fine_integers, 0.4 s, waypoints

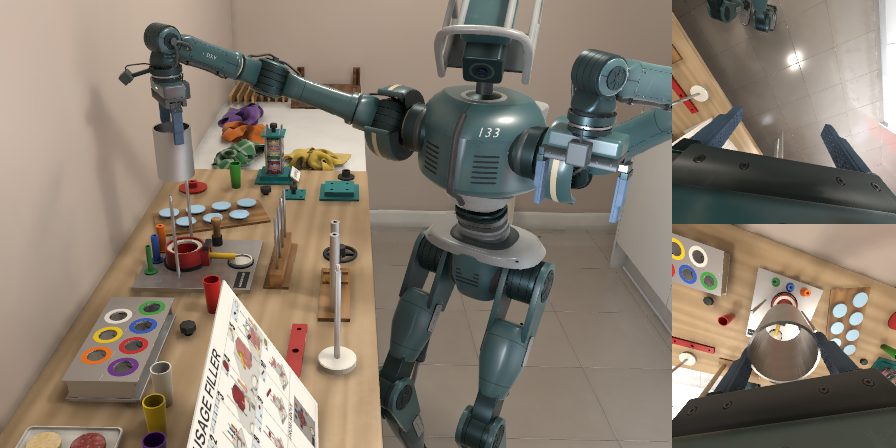R 456 -548 345, -1 0 -100, -42 -91 1, 82. L 400 338 389, 0 0 -100, 0 100 0, 110. Base. Camera 1422 610 826, -73 -53 -43, -59 81 1
45638,-54801,34456,30642,-6750,-108,8173,40049,33768,38870,-5,-31408,10,11000,0,0,0

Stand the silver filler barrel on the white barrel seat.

45519,-54777,28152,30648,-6759,-120,7175,40034,33763,38851,-5,-31409,10,11000,6,6,1
